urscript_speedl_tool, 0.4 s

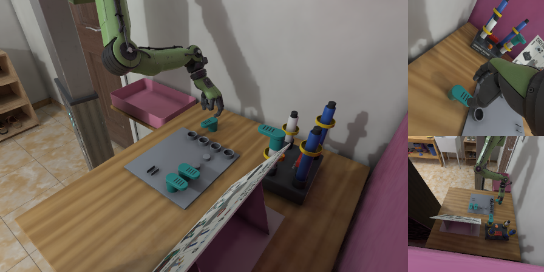R 28 551 881, -6 100 1, 75 5 -66, 49, tips 15 15 124, 24 79 125, 6 79 125, -10 40 66. Base. Camera 662, 0 61 79, 100 0 0

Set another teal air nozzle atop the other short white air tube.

speedl(in_tool([0.032, -0.007, 0.007, 0.00, 0.12, -0.34]), a=5)
rq_move(124)
set_thumb([0.000, 0.000, 0.000])
set_index([0.000, 0.000, 0.000])
set_middle([0.000, 0.000, 0.000])
set_ring([0.000, 0.000, 0.000])
set_base([0.000, 0.000, 0.000])
